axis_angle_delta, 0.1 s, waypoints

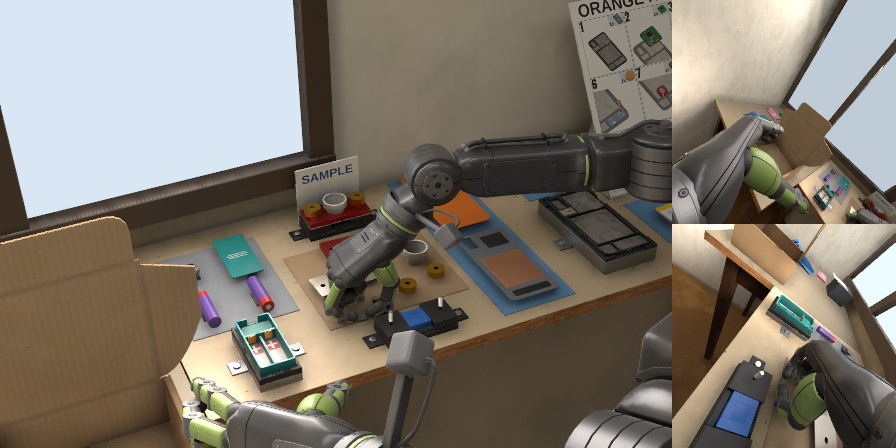R 562 42 -4, 0 2 -100, 41 91 2, 2, tips 18 33 106, 18 58 108, 7 43 68, -9 40 61, -21 40 55. L 275 405 290, 76 -53 -38, -60 -79 -10, 96, tips 15 12 123, 21 -106 124, 4 -106 125, -13 -107 122, -28 -104 102. Base. Camera -271 795 900, 63 -54 -56, -67 -74 -4

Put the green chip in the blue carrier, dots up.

right position: 0.0 0.0 0.6; rotation: 0.00 -0.41 0.91 0.3; gripper: 0.0; thumb: 0.0 0.3 -0.2; index: 0.0 -0.4 -0.2; middle: 0.0 0.0 -0.1; ring: -0.1 0.1 -0.2; little: 0.0 0.0 -0.2
left position: 0.0 -0.1 0.0
base: 0.0 0.0 0.0
